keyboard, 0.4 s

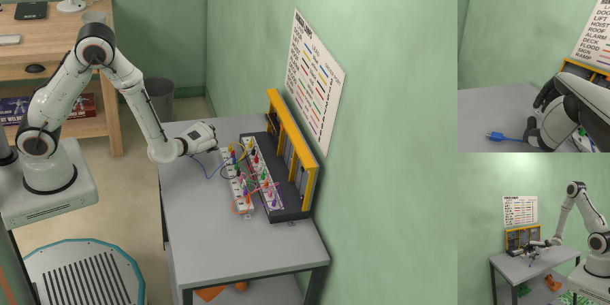R -52 1181 1409, 15 85 50, 70 -45 56, 10, tips 24 44 155, 25 89 156, 9 62 106, -14 57 94, -30 56 84. Base. Camera 2033, 3 65 76, 100 -4 0

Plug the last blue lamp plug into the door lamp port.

> a24 f4 s2 q8 j12
